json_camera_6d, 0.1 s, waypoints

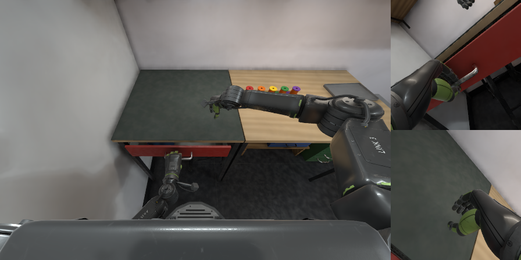R 96 -84 701, 0 58 81, -24 -79 57, 29, tips 15 25 124, 21 69 125, 4 69 125, -13 70 122, -28 72 109. L -87 154 732, 0 5 100, -1 100 -5, 0, tips 15 -42 122, 20 -54 124, 5 -54 124, -12 -57 121, -27 -58 109. Base. Head 0 54. Camera 1416, 0 -58 -81
{"right": {"position": [0.096, -0.084, 0.701], "rotation": [-0.972, 0.193, -0.134, -0.236, -0.791, 0.565], "gripper": 0.029, "thumb": [0.015, 0.025, 0.124], "index": [0.021, 0.069, 0.125], "middle": [0.004, 0.069, 0.125], "ring": [-0.013, 0.070, 0.122], "little": [-0.028, 0.072, 0.109]}, "left": {"position": [-0.087, 0.154, 0.732], "rotation": [1.000, 0.012, -0.003, -0.012, 0.999, -0.049], "gripper": 0.000, "thumb": [0.015, -0.042, 0.122], "index": [0.020, -0.054, 0.124], "middle": [0.005, -0.054, 0.124], "ring": [-0.012, -0.057, 0.121], "little": [-0.027, -0.058, 0.109]}, "base": [0.000, 0.000, 0.000], "head": [0.001, 0.949]}

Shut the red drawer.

{"right": {"position": [0.096, -0.084, 0.702], "rotation": [-0.972, 0.193, -0.135, -0.236, -0.791, 0.565], "gripper": 0.029, "thumb": [0.015, 0.025, 0.124], "index": [0.021, 0.068, 0.125], "middle": [0.004, 0.068, 0.125], "ring": [-0.013, 0.069, 0.122], "little": [-0.028, 0.072, 0.109]}, "left": {"position": [-0.086, 0.137, 0.743], "rotation": [1.000, 0.008, -0.009, -0.008, 0.998, -0.055], "gripper": 0.000, "thumb": [0.019, -0.067, 0.109], "index": [0.021, -0.043, 0.119], "middle": [0.004, -0.053, 0.123], "ring": [-0.012, -0.054, 0.120], "little": [-0.027, -0.056, 0.108]}, "base": [0.000, 0.000, 0.000], "head": [-0.006, 0.949]}
